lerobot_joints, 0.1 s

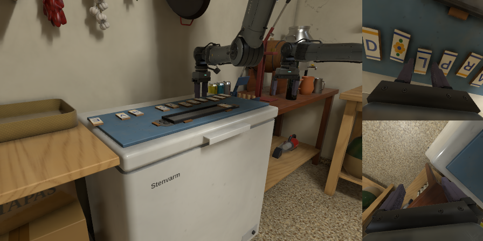R joints 14 -7 -29 80 6 -96 24, 463 -15 64, 0 0 -100, 0 100 0, 94. L joints 13 5 15 79 22 -93 7, 482 408 44, 0 0 -100, -71 70 0, 45. Torso joints 594. Base. Camera -629 492 271, 95 2 -31, 2 -100 0
{"right_j1.pos": 13.6, "right_j2.pos": -7.1, "right_j3.pos": -29.3, "right_j4.pos": 80.3, "right_j5.pos": 6.0, "right_j6.pos": -95.7, "right_j7.pos": 24.1, "right_grip.pos": 100, "left_j1.pos": 13.3, "left_j2.pos": 4.8, "left_j3.pos": 15.1, "left_j4.pos": 78.7, "left_j5.pos": 22.3, "left_j6.pos": -93.0, "left_j7.pos": 7.2, "left_grip.pos": 48, "t1.pos": 594.1, "forward.pos": 0.0, "left.pos": 0.0, "turn_left.pos": 0.0}

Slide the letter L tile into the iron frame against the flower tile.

{"right_j1.pos": 13.6, "right_j2.pos": -7.1, "right_j3.pos": -29.3, "right_j4.pos": 80.3, "right_j5.pos": 6.0, "right_j6.pos": -95.7, "right_j7.pos": 24.1, "right_grip.pos": 100, "left_j1.pos": 13.6, "left_j2.pos": 4.5, "left_j3.pos": 15.5, "left_j4.pos": 77.7, "left_j5.pos": 21.9, "left_j6.pos": -92.1, "left_j7.pos": 6.8, "left_grip.pos": 48, "t1.pos": 594.0, "forward.pos": -0.1, "left.pos": -0.1, "turn_left.pos": 0.0}
